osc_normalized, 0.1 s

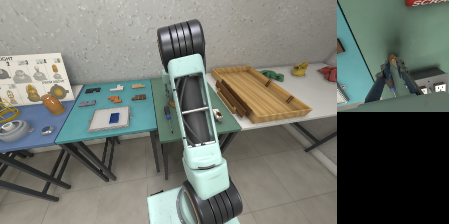R 591 -62 54, 0 0 -100, -9 -100 0, 22. Base. Camera -2 114 549, 68 -18 -71, -26 -97 0

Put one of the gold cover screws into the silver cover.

[-0.001, -0.003, -0.033, 0.000, 0.000, 0.000, 0.69, 0.000, 0.000, 0.000]
